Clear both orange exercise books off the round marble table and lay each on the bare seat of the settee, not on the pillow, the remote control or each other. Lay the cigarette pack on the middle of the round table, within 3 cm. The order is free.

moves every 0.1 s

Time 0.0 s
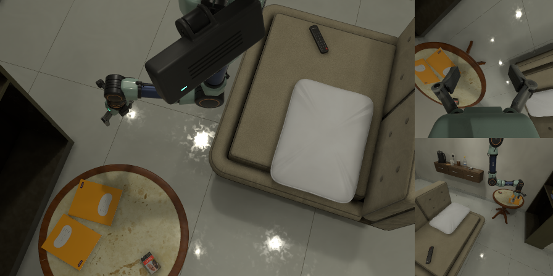C571 R420858398483599500570512570096e506803397

hold
R497497496500499502500
R492494490501497505500
R484488480502493510500
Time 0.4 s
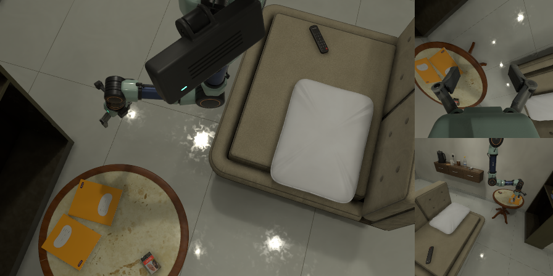C571 R418856395479598501567514572096e506803396

R476481469503489514500
R472476462505487517500
R471474459506487519500
R471473458507487519500
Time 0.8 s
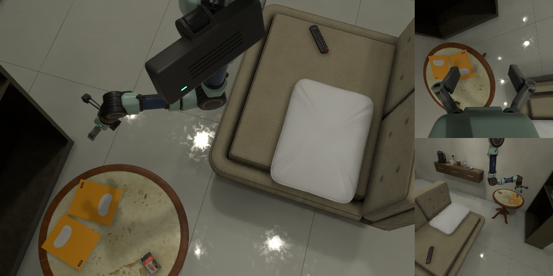C571 R406846379455589502549522585096e506803395

R472473457508487517500
R472473455508487516500
R475475454508488515500
R477476454509489513500
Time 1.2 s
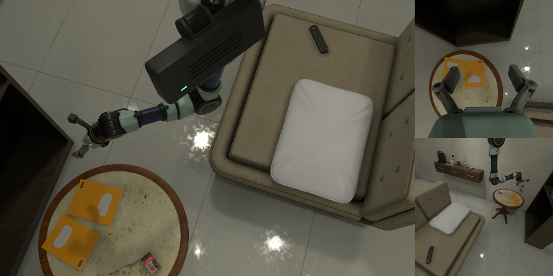C571 R395835360436577503528519594096e501802391

R480476452509490510500
R484477449509490508500
R490479449509491505500
R496481451508492502500
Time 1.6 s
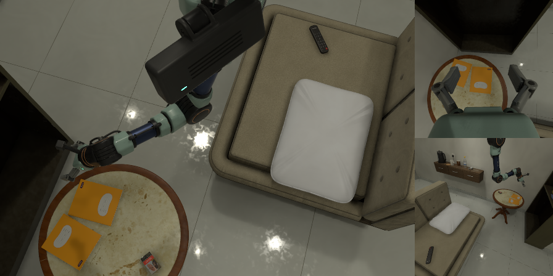C571 R389826339429570505513507599096e493799382

R499483456507493500500
R501489467505494500500
R501493478503496500500
R501497489
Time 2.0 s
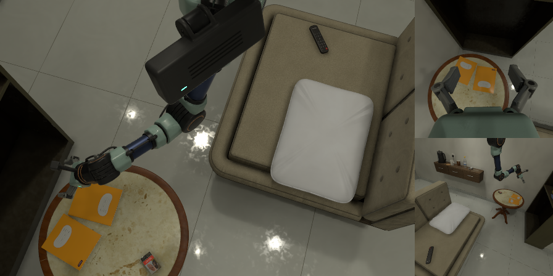C571 R389822326428570504506500600096e487796374

R500498495
R500500500500500500500
hold
hold
R500501500
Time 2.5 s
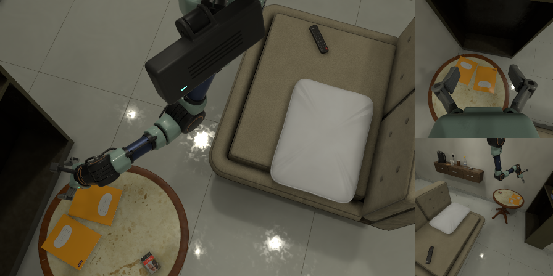C571 R389822326428569504506500600096e487796373

R500503500e499504500
R500508500e499508500
R500512500e499512500
R500515500e500516500
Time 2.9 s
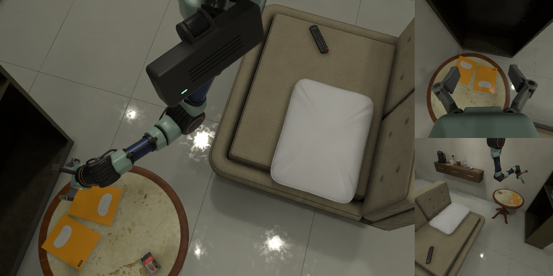C571 R389825326428570504506500600096e487799373

R500519500e500520500
R500523500e500522500
R500525500e500522500
R500526500e500522500
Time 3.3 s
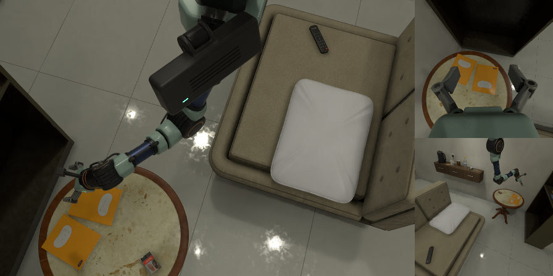C571 R389836326428570504506500600096e487808373

R500524500e500521500
R500522500e500521500
R500521500e500521500
R500521500e500521500
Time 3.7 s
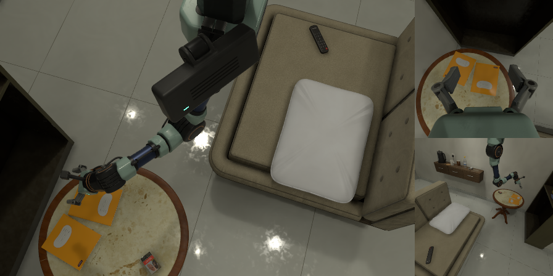C571 R389845326428569504506500600096e487817373

R500520500e500521500
R500521500e500521500
R500520500e500521500
R500521500e500521500
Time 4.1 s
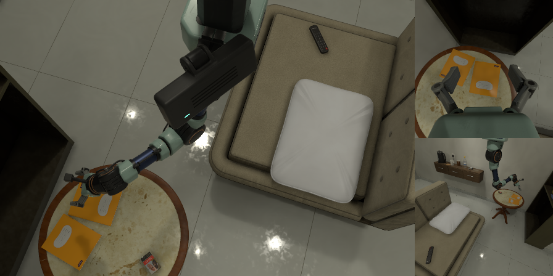C571 R389854326428569504506500600096e487826373

R500521500e500521500
R500521500e500521500
R500522500e500521500
R500521500e500521500
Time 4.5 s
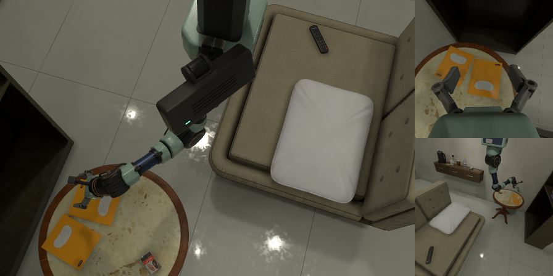C571 R389863326428570504506500600096e487835373

R500520500e500521500
R500519500e500521500
R500521500e500521500
R500521500e500521500
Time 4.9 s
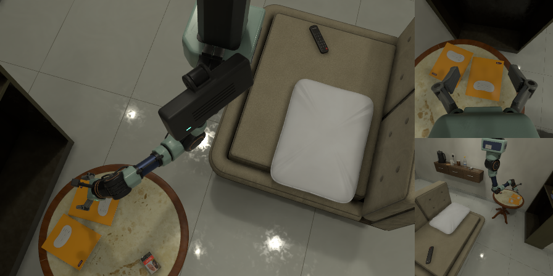C571 R389872326428570504506500600096e487843373

R500522500e500521500
R500520500e500521500
R500521500e500521500
R500521500e500521500
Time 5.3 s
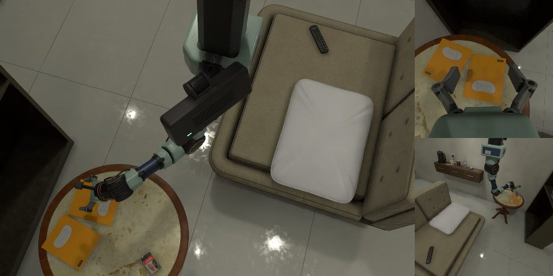C571 R389881326428570504506500600096e487852373

R500521500e500520500
R500520500e500521500
R500521500e500522500
R500521500e500521500
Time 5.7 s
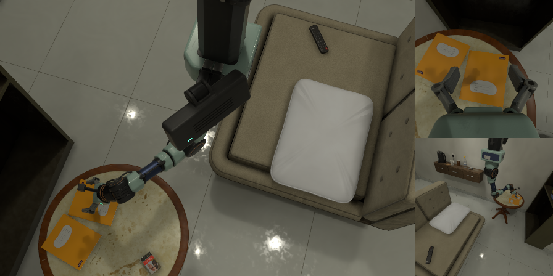C571 R389890326428570504506500600096e487861373

R500521500e500521500
R500520500e500521500
R500521500e500521500
R500519500e500520500
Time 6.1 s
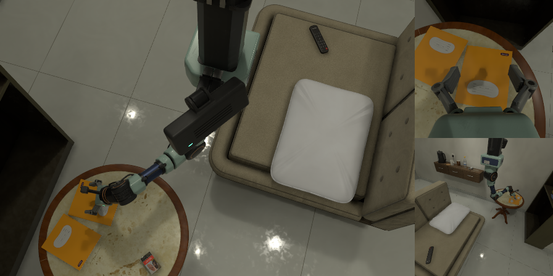C571 R389899326428570504506500600096e487870373

R500516500e499520500
R500512500e499518499
R500508500e499511500
Re500504500
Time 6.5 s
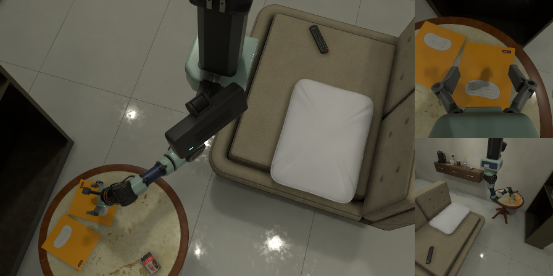C571 R389903326428569504506500600096e487877373

hold
hold
R497507501
R495513501
R491521501
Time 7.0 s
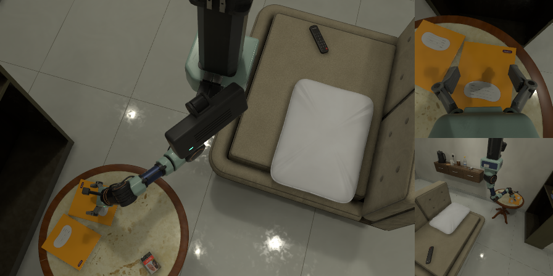C571 R388905326428570504506500600096e487877373

R490526502
R493523502
R498516500
R501511499
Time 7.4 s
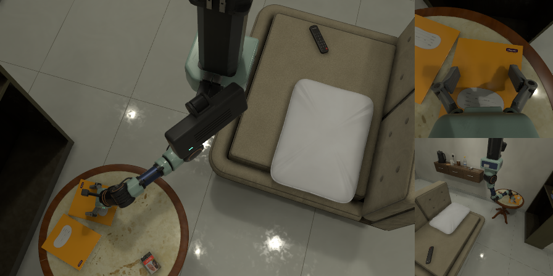C571 R385915327428569505506500600096e485877373

R501506500
R500504500
hold
hold
R506504500500498499500
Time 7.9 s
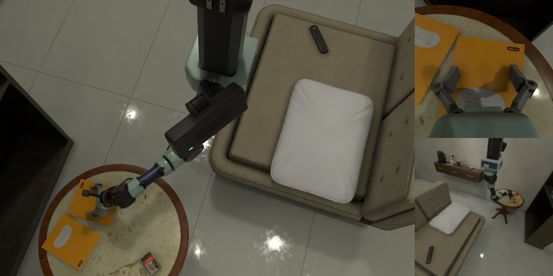C571 R385915326428569505506500600096e485877373

R514504499500496499500
R527505499500494499500
R538505499500491498500
R542504499500490498500
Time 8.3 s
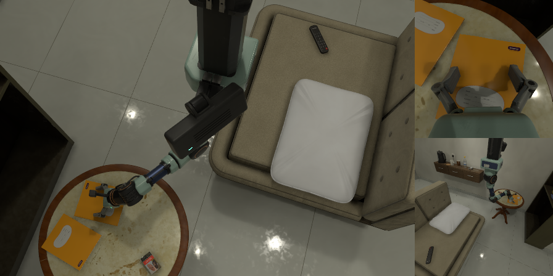C571 R394915326428570498498500600096e493880378

R542504498500490498500
R542504498500490498500
R541504498500489498500
R541504498501489498500
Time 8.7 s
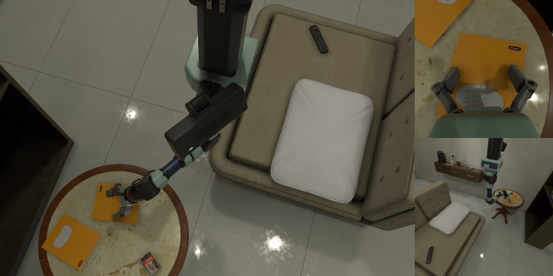C571 R410915325430571488483500599096e504884386

R542504498501490498500
R542504498500490498500
R541504498500489498500
R542504498501489498500
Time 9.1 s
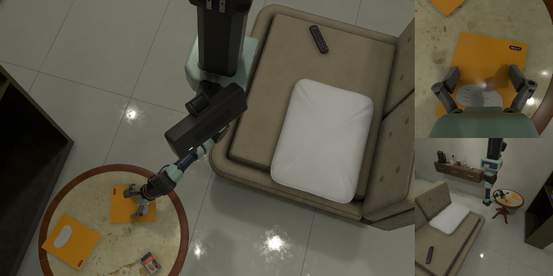C571 R427915323434572478469500595096e513885396

R542504498501489498500
R542504498501489498500
R542504499501489499500
R543504499500489499500
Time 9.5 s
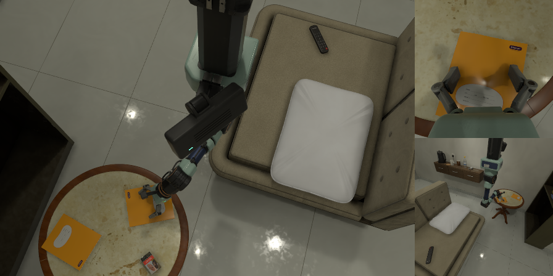C571 R444915322438572469455500589096e519884405

R542504499500489498500
R538504499501490498500
R533504498501492498500
R525504499501494498500
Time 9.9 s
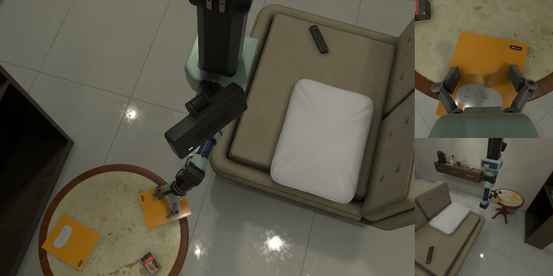C571 R458915322443573462444500583096e521883414

R517504500501496499500
hold
R504504501500499499500
hold
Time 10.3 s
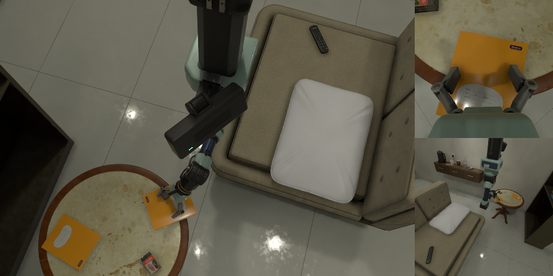C571 R463915321445573460441500581096e521882416

hold
R502498501500500499497
R502493501498502499490
R506485502491507500500
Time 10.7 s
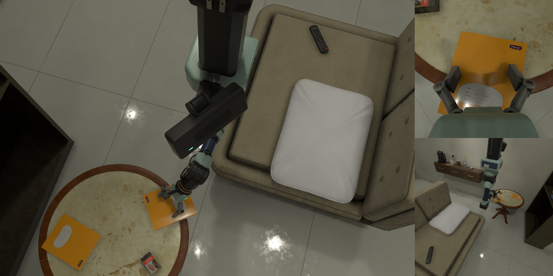C571 R463914321445573459442501581088e521882416

R511480504485512500489
R517484507481515500500
R521491509480516499487
R523494509479517499500
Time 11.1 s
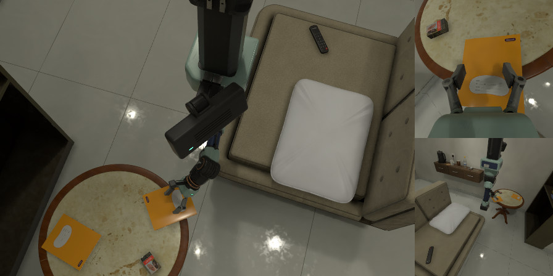C571 R470908324437563455459523588072e518880426

R523494509479517499486
R523495509478517499500
R523496509477516499488
R523498508476516500500
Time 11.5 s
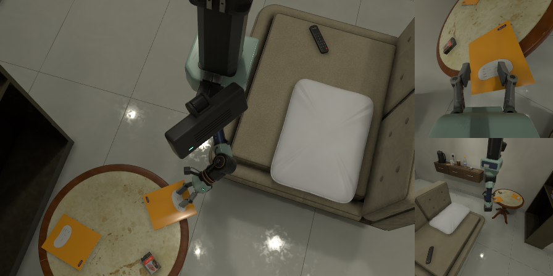C571 R480906328426549453481551584053e506878430

R522500508476515500493
R521504508475515499500
R519507508475514499500
R518510507474512500500
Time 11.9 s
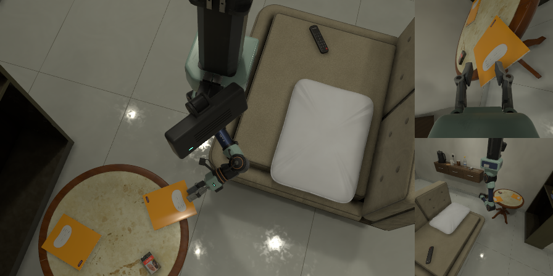C571 R489907332417532455497578562046e497879423

R517512506473512500496
R513514505474511500500
R510515504474510500500
R504516502476509500500
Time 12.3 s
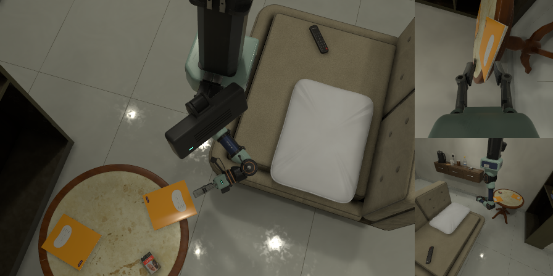C571 R495912334410514459503596526042e499882413

R500515500479507500500
R498512499485504500500
R498508500491502500500
R498504500496501500500
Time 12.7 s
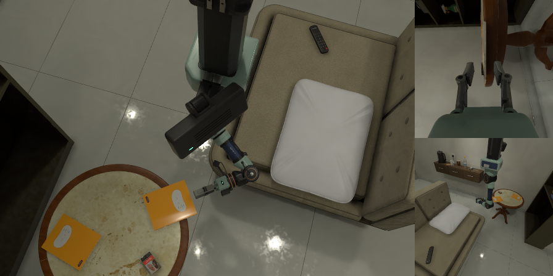C571 R494917334407504463503600502042e503883408

hold
R500500500
hold
R500500500500500500497
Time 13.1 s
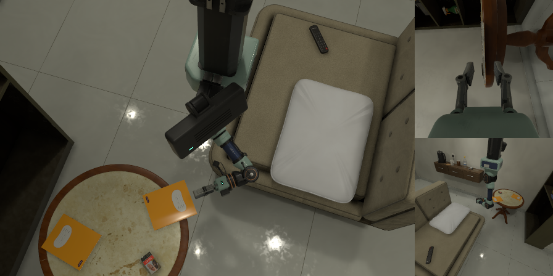C571 R494918334407504464503600502042e504883408

R497500499
R492500497500500500489
R486500495
R482501493500500500490
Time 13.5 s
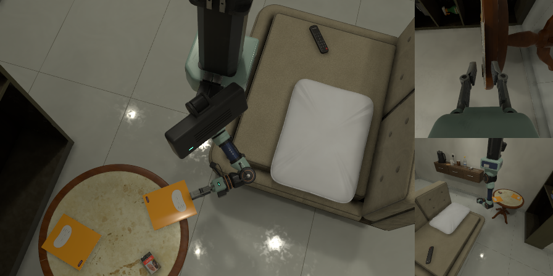C571 R490918332407504464503600501029e504883410

R481501493
R483500494500500500496
R488500496
R493500497
